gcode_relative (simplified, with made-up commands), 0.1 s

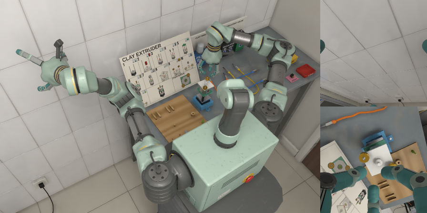R 469 -345 230, 1 0 -100, -54 84 -1, 25, tips 0 -20 147, 18 11 146, -18 10 146. L 571 355 543, 91 24 -35, 25 -97 -2, 142, tips 0 82 147, 71 -41 147, -71 -41 147. Base. Camera -253 419 1236, 52 -35 -78, -54 -84 1

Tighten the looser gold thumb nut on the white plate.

T1 G91 G1 X-1.8 Y1.8 Z1.8 A-0.1 B0.2 C10.7 S25.0
